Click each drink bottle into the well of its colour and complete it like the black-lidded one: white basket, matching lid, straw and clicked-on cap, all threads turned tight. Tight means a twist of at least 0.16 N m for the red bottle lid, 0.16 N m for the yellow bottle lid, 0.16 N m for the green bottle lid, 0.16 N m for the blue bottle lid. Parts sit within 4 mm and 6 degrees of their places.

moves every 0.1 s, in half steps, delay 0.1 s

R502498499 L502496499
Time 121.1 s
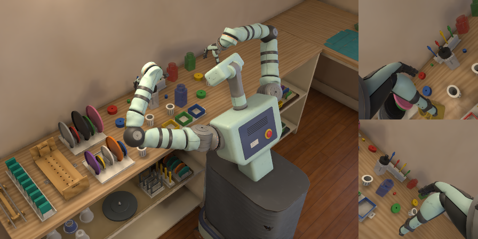C543 R539768645500600500436500576080t513490603i518589604m503590605e612745670 L456784601500600500565500424081t513510603i518411604m503410605e453778522

B498498505
B494492517
B489483533
B484476548
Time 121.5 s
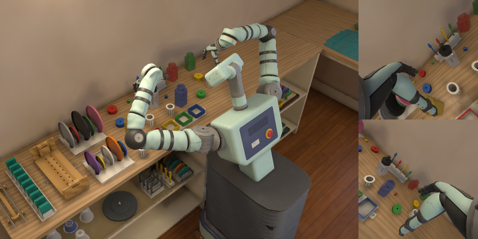C543 R537768642501600500432501573080t513490603i518589604m503590605e610745672 L457785594501600500569500427081t513510603i518411604m503410605e459778515

B480470559
B478467565
B478466567
R501498502 B479468564
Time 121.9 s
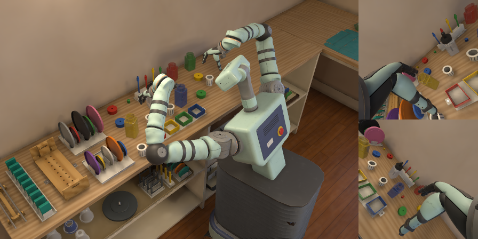C543 R539768633500600500419500559080t513490603i518589604m503590605e603745675 L469784570500600500581500442081t513510603i518411604m503410605e485778493

B482472557
B485478546
B490485531
B495493514
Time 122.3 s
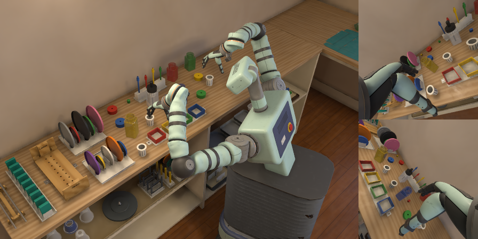C543 R540768627500600500411500546080t513490603i518589604m503590605e597745677 L479784555500600500589500454081t513510603i518411604m503410605e506778480

hold
L499500498
hold
hold
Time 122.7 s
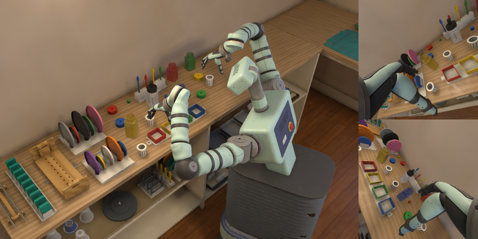C543 R539768626500600500411501546080t513490603i518589604m503590605e597745677 L479784554500600500589500454081t513510603i518411604m503410605e507778480

R506496500
hold
hold
hold
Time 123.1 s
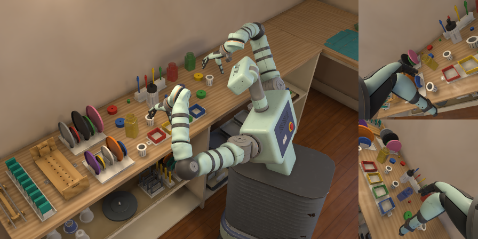C543 R539768626500600500411500546080t513490603i518589604m503590605e597745677 L480784554500600500589500454081t513510603i518411604m503410605e507778480

R506488498 L506488498e502492499
R510472497501500502500e513474494 L508470498501500502500e510472497
R511458497e522454491 L510454497e515452495
R510448497501500502500e522446491 L510444497501500502500e516444497
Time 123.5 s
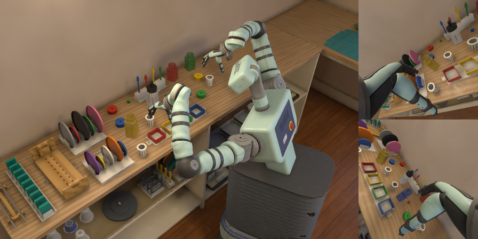C543 R540763626499600500411499546080t513490603i518589604m503590605e600739676 L480778554500600500589501454081t513510603i518411604m503410605e510772479

R506442500e520444490 L506440500e511442501
R501448502e516448491 L502448501e509446502
R499458502e512452492 L499458502e510450499
R499464502e511456495 L499462502e510454499
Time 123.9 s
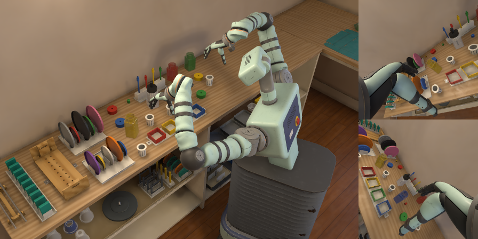C543 R541751626499600500411499546080t513490603i518589604m503590605e604727673 L481767553499600500589501454081t513510603i518411604m503410605e513759478

R501460502e511456495 L501460502e510454499
R502458501e510454493 L502458501e510454499
R502458501e510454493 L502458501e509452502
R501460502500500500500e508456493 L501462502e509454502
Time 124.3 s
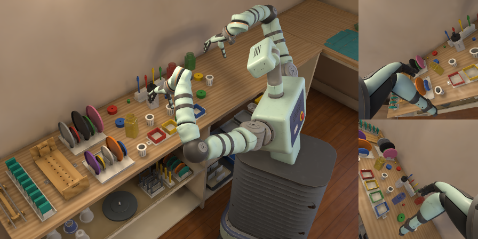C543 R540743626499600500411499546080t513490603i518589604m503590605e608716672 L481758554499600500589501454081t513510603i518411604m503410605e515748478

R499466502e507458494 L499466502500500500500e507456502
R497478503e506464498 L499478502e506462500
R497492503499500498500e500482500 L499490502499500498500e502478501
L501498502
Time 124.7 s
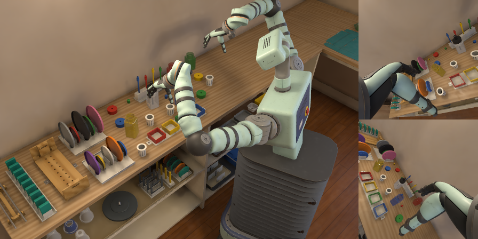C543 R540738626500600500411500546080t513490603i518589604m503590605e609708671 L480754554500600500589500454081t513510603i518411604m503410605e517740477

hold
R501494502
hold
L506494498
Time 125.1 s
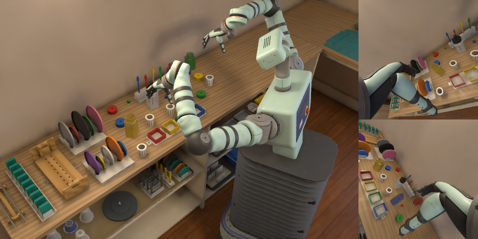C543 R539739627501600500411501546080t513490603i518589604m503590605e609709671 L479754554501600500589499454081t513510603i518411604m503410605e517740477

hold
Li501500500
Li502500500m501500500
Lm502500500
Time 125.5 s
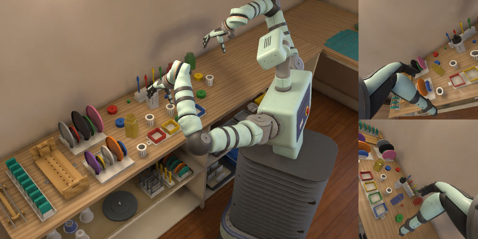C543 R539738626500600500411500546080t513490603i518589604m503590605e609709671 L480754554500600500589500454081t513510603i519411604m504410605e517741477

hold
hold
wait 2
L495502506t500499500i500504501m500502500
L488512514500498500500t500496501i500505501m500505500
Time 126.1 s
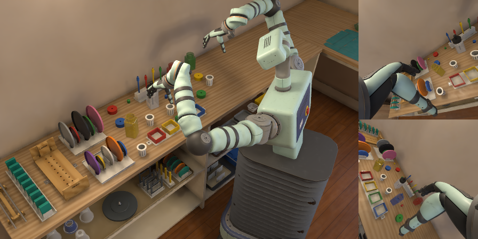C543 R539738626500600500411500546080t513490603i518589604m503590605e609709671 L479754554500600500589500454081t513510603i520411604m505411605e517741478

L476526524501496502500t500495501m500505500
L464538534501494502500t500493502i500502501m500501501
L453550544500494500500t500487502i500505501m500504501
L444558550501492502500t500499500i500501500m500502500
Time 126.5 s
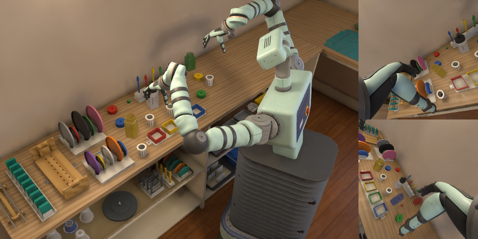C543 R539738626500600500411500546080t513490603i518589604m503590605e609709671 L472762560500600500590500457077t513504605i520416606m505414606e512745484

L440562551501492502500t500503499
L440562551499492502500
L443560553499492502500
L443562553501492502500
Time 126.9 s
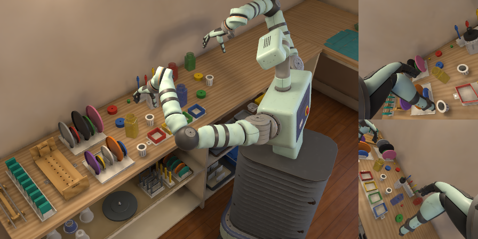C543 R539738626500600500411500546080t513490603i518589604m503590605e609709671 L459776572501600500593499463075t513504605i520417606m505417605e505753497

L442564551501492504500
L444564548501492504500
L451562544501492502500
L457556538501494502500
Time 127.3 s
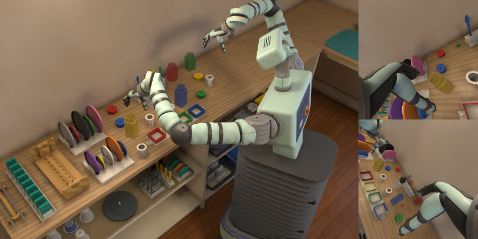C543 R539738626500600500411500546080t513490603i518589604m503590605e609709671 L446791583500600500595499468076t513505604i520417605m505417605e501761511

L469548528501496504500
L480542518
L490528509501498502500
L497514503
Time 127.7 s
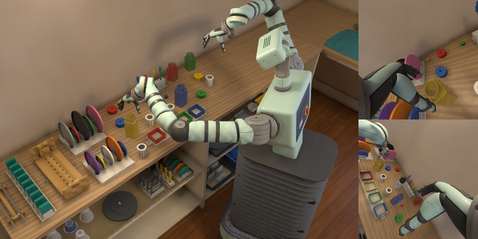C543 R539738627500600500411500546080t513490603i518589604m503590605e609709671 L439802588500600500596500471076t513505604i520417605m505417605e501766518

L501506502
hold
hold
hold
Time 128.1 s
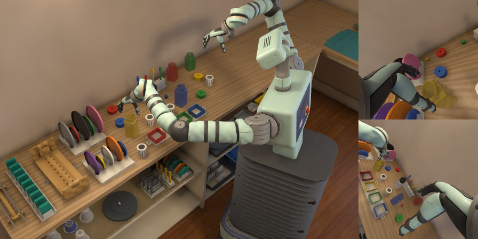C543 R539738626500600500411500546080t513490603i518589604m503590605e609709671 L439803589499600500596501471076t513505604i520417605m505417605e501767519

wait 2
L505492496
hold
L504494499
hold
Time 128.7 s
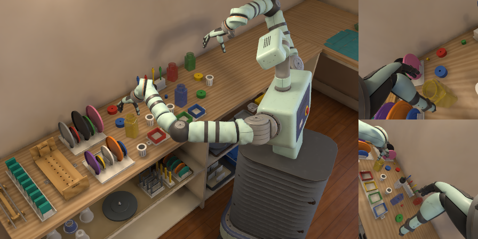C543 R539738626500600500411500546080t513490603i518589604m503590605e609709671 L439803588499600500596501472076t513505604i520417605m505417605e501767518

hold
L504502499
L504510499
L504524499
L504536501
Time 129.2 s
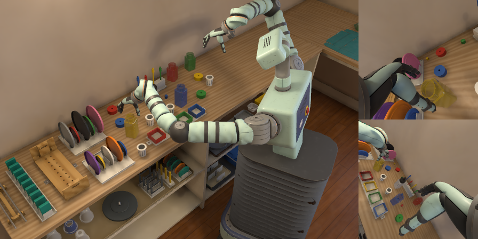C543 R539738626500600500411500546080t513490603i518589604m503590605e609709671 L439806588499600500596501472076t513505604i520417605m505417605e501768518

L504542499
L504544499499500498500
L502538499
L502530499t500497500i500502500m500502500
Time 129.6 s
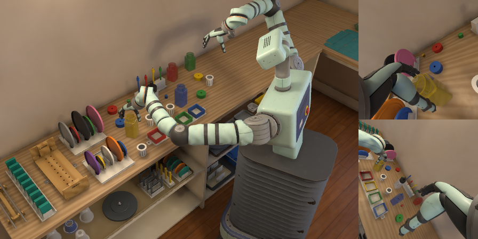C543 R539738626500600500411500546080t513490603i518589604m503590605e609709671 L439816588500600500596499471076t513505604i520417605m505417605e502773518

L504518499t500495500i500504500m500504500
L504508499t500495500i500504500m500505500
L502502499t500495500i500504500m500505500
Lt500495500i500504500m500505500
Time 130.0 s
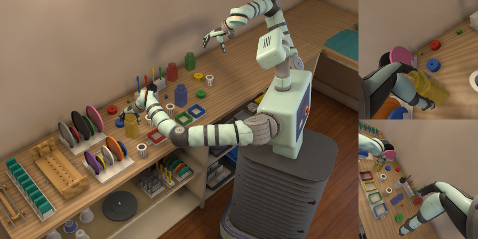C543 R539738626500600500411500546080t513490603i518589604m503590605e609709671 L439819588500600500596500472065t513500605i520421606m505422605e502775518

Lt500495500i500504500m500505500
Lt500495500i500504500m500505500
Lt500495500i500504500m500505500
Lt500495500i500504500m500505500
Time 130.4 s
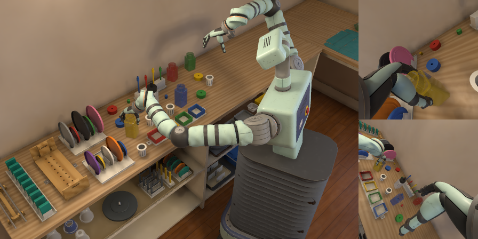C543 R539738626500600500411500546080t513490603i518589604m503590605e609709671 L439819588500600500596500472055t513494604i520426606m505427605e502775518

Lt500501500i500504500m500500499
Lt500501500i500504500
Lt500491500i500503500m500504499
Lt501479498i500506500m500509499
